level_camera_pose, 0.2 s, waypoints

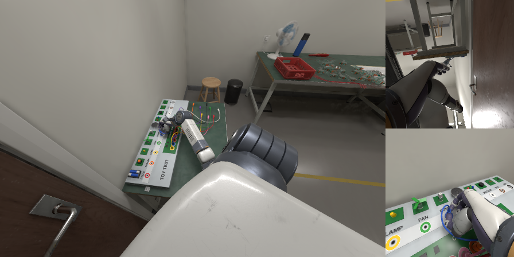R -204 638 527, -42 86 -30, -62 -3 78, 1, tips 18 34 106, 18 56 108, 7 45 63, -10 43 56, -22 42 51. L -194 695 -281, -45 -70 55, -29 -47 -83, 96, tips 15 12 123, 21 -106 124, 4 -106 125, -13 -107 122, -28 -104 102. Base. Head -55 48. Camera 1431, 0 75 67, 100 0 0
R449660382458586470438497578001t500500500i500500500m500500500r500500500l500500500 L452674180455430555471453417096t500500500i500500500m500500500r500500500l500500500 B500500500 E500500

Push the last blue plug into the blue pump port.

R449661382459586470438497578000t501513493i503487493m500501501r499500500 E501500
